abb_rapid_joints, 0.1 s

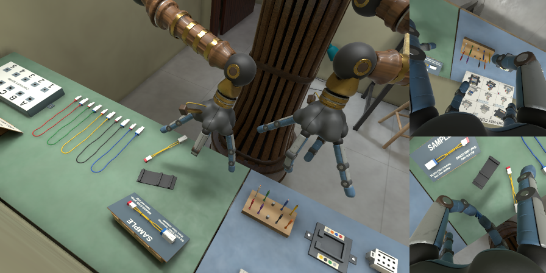R joints 22 92 -99 101 67 -87 -107, 738 -30 941, 37 -18 -91, -93 -18 -34, 15, tips 0 -17 162, 124 0 174, 0 17 161, -122 0 175. L joints 58 88 -86 122 72 -86 42, 671 252 1014, 34 0 -94, -87 37 -32, 82, tips 0 57 179, 146 0 158, 0 -45 179, -142 0 161. Torso joints 285. Base. Camera 1151 198 1577, -57 -29 -77, -51 86 6
T_ROB_R: MoveAbsJ [22.2,91.9,-99.4,101.2,66.6,-87.2,-106.8], vmax, fine, tool0;
T_ROB_R: g_MoveTo 14.6;
T_ROB_R: Set_thumb [0.0,-17.1,162.1];
T_ROB_R: Set_index [123.7,-0.2,174.4];
T_ROB_R: Set_middle [-0.2,17.2,161.2];
T_ROB_R: Set_ring [-122.0,-0.1,174.9];
T_ROB_L: MoveAbsJ [58.5,88.1,-86.0,122.2,72.2,-85.6,41.8], vmax, fine, tool0;
T_ROB_L: g_MoveTo 82.1;
T_ROB_L: Set_thumb [0.0,56.7,179.3];
T_ROB_L: Set_index [145.8,0.0,157.8];
T_ROB_L: Set_middle [-0.2,-45.0,179.4];
T_ROB_L: Set_ring [-142.0,0.0,161.2];
Set_torso [284.9];
Set_base [0.0,0.0,0.0];

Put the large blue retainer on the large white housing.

T_ROB_R: MoveAbsJ [24.7,94.6,-102.8,108.4,63.0,-87.4,-113.6], vmax, fine, tool0;
T_ROB_R: g_MoveTo 0.0;
T_ROB_R: Set_thumb [0.0,-14.2,160.2];
T_ROB_R: Set_index [129.2,-0.2,171.0];
T_ROB_R: Set_middle [-0.2,13.0,158.6];
T_ROB_R: Set_ring [-121.9,-0.1,175.0];
T_ROB_L: MoveAbsJ [58.4,88.1,-86.1,122.2,72.2,-85.6,41.8], vmax, fine, tool0;
T_ROB_L: g_MoveTo 68.1;
T_ROB_L: Set_thumb [0.0,44.0,178.7];
T_ROB_L: Set_index [145.9,0.0,158.0];
T_ROB_L: Set_middle [-0.2,-43.3,178.5];
T_ROB_L: Set_ring [-145.6,0.0,157.7];
Set_base [0.0,0.1,0.0];
